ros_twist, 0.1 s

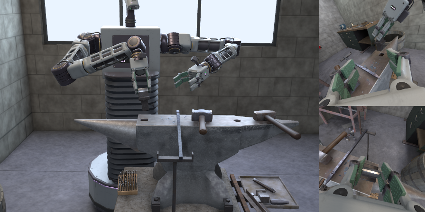R 622 47 945, 69 10 -71, 1 -99 -12, 45. L 545 244 942, 60 -73 -33, -77 -64 -1, 85. Camera 2102 -12 1310, -95 9 -29, 9 100 1

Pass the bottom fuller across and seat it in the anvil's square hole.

right_twist: {linear: {x: -0.001, y: -0.008, z: -0.059}, angular: {x: 0.09, y: -0.03, z: -0.24}}
right_gripper: {position: 0.036}
left_twist: {linear: {x: 0.000, y: -0.001, z: 0.000}, angular: {x: 0.00, y: 0.00, z: 0.00}}
left_gripper: {position: 0.085}
